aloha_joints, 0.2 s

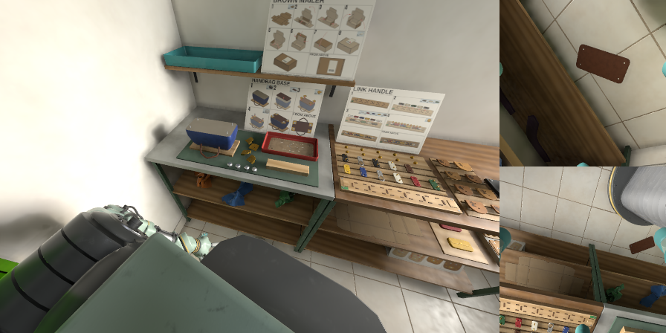R joints 112 72 -82 126 -120 140 95, 329 -348 1117, 0 0 -100, 0 100 0, 142, tips 0 -82 147, 71 41 147, -71 41 147. L joints 7 52 -79 76 -20 -16 118, 249 355 479, 38 -18 -91, -92 -16 -35, 142, tips 0 87 144, 76 -44 143, -76 -43 144. Torso joints 370. Base. Camera 93 40 1406, 60 35 -72, 50 -86 0
[0.119, 0.900, -1.371, 1.331, -0.340, -0.280, 2.059, 1.00, 0.000, 0.087, 0.144, 0.076, -0.044, 0.143, -0.076, -0.043, 0.144, 1.962, 1.257, -1.427, 2.204, -2.098, 2.445, 1.653, 1.00, 0.000, -0.082, 0.147, 0.071, 0.041, 0.147, -0.071, 0.041, 0.147, 0.370, 0.000, 0.000, 0.000]

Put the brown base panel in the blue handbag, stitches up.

[0.125, 0.902, -1.375, 1.337, -0.017, -0.395, 2.023, 1.00, 0.000, 0.087, 0.144, 0.076, -0.044, 0.144, -0.076, -0.044, 0.144, 1.963, 1.257, -1.427, 2.204, -2.098, 2.446, 1.653, 1.00, 0.000, -0.082, 0.147, 0.071, 0.041, 0.147, -0.071, 0.041, 0.147, 0.370, 0.000, 0.000, 0.000]
